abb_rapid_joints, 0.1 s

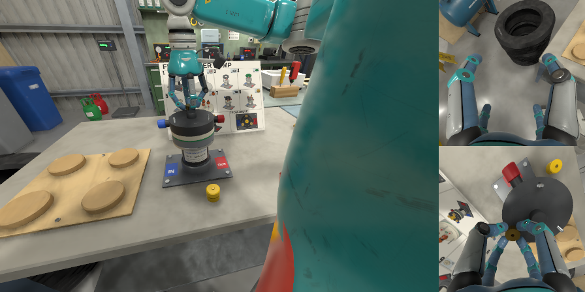R joints 37 68 -31 114 -102 101 170, 400 -368 188, 0 0 -100, 57 82 0, 24, tips 0 -18 123, 19 0 124, 0 19 123, -18 0 123. L joints 79 87 -82 140 -136 68 25, 450 314 284, 71 5 -71, 37 -88 30, 122, tips 0 68 123, 68 0 123, 0 -67 124, -68 0 123. Torso joints 533. Base. Head -58 35. Camera 123 -75 324, 43 -70 -57, -85 -53 0
T_ROB_R: MoveAbsJ [36.5,67.7,-30.7,113.7,-102.3,100.7,169.8], vmax, fine, tool0;
T_ROB_R: g_MoveTo 24.0;
T_ROB_R: Set_thumb [0.0,-17.9,122.7];
T_ROB_R: Set_index [19.3,0.0,123.8];
T_ROB_R: Set_middle [0.0,19.5,123.1];
T_ROB_R: Set_ring [-17.9,0.0,122.7];
T_ROB_L: MoveAbsJ [79.2,86.8,-82.1,140.5,-135.7,68.4,25.1], vmax, fine, tool0;
T_ROB_L: g_MoveTo 122.4;
T_ROB_L: Set_thumb [0.0,68.4,123.4];
T_ROB_L: Set_index [67.9,0.0,123.5];
T_ROB_L: Set_middle [0.0,-67.4,123.7];
T_ROB_L: Set_ring [-68.1,0.0,123.3];
Set_torso [532.8];
Set_base [0.0,0.0,0.0];
Set_head [-58.0,34.9];

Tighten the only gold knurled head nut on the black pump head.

T_ROB_R: MoveAbsJ [36.6,67.7,-30.7,113.6,-102.2,100.8,169.9], vmax, fine, tool0;
T_ROB_R: g_MoveTo 30.7;
T_ROB_R: Set_thumb [0.0,-22.4,122.7];
T_ROB_R: Set_index [23.2,0.0,122.8];
T_ROB_R: Set_middle [0.0,23.0,123.1];
T_ROB_R: Set_ring [-22.4,0.0,122.7];
T_ROB_L: g_MoveTo 122.8;
T_ROB_L: Set_thumb [0.0,68.4,123.8];
T_ROB_L: Set_index [68.1,0.0,123.4];
T_ROB_L: Set_middle [0.0,-66.8,123.5];
T_ROB_L: Set_ring [-67.4,0.0,123.7];
Set_head [-57.9,34.9];
